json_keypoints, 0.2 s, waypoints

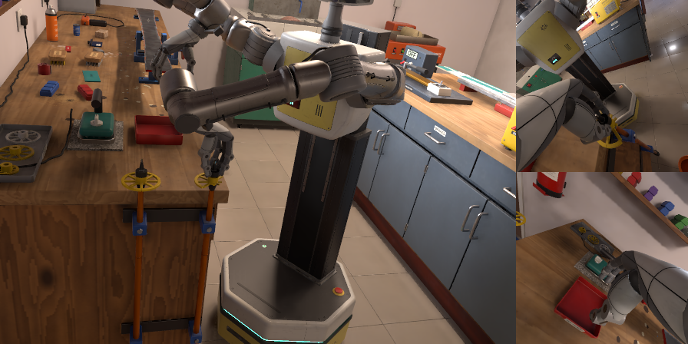R 429 -281 1057, 0 0 -100, 86 -50 0, 63, tips 12 11 134, 25 90 135, 6 91 135, -11 91 131. L 597 71 950, 0 1 -100, 100 -5 0, 18, tips 16 -33 134, 26 -67 135, 6 -68 135, -11 -64 131. Base. Camera 1333 739 1450, -72 -53 -44, -64 76 14
{"right": {"points": [429.3, -281.7, 1176.6, 393.2, -260.3, 1056.7, 465.2, -302.3, 1056.5], "thumb": [12.1, 11.0, 133.9], "index": [24.7, 90.3, 135.2], "middle": [6.4, 91.0, 135.3], "ring": [-11.2, 91.4, 131.3]}, "left": {"points": [597.0, 70.0, 1070.0, 616.6, 70.2, 950.1, 578.4, 71.9, 949.9], "thumb": [15.7, -33.2, 133.8], "index": [25.6, -66.9, 135.1], "middle": [6.2, -68.4, 135.0], "ring": [-11.0, -64.0, 131.4]}, "base": [0.0, 0.0, 0.000]}

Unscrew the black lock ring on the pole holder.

{"right": {"points": [428.9, -281.2, 1176.7, 392.6, -261.0, 1056.7, 465.0, -301.9, 1056.7], "thumb": [12.4, 11.5, 134.0], "index": [24.7, 90.4, 135.2], "middle": [6.4, 90.9, 135.3], "ring": [-11.3, 91.0, 131.3]}, "left": {"points": [595.7, 70.9, 1070.2, 606.6, 75.9, 950.2, 585.3, 65.9, 950.2], "thumb": [16.8, -52.9, 127.3], "index": [23.6, -58.0, 132.1], "middle": [5.8, -61.7, 132.0], "ring": [-11.1, -64.9, 131.4]}, "base": [0.0, -0.1, 0.000]}
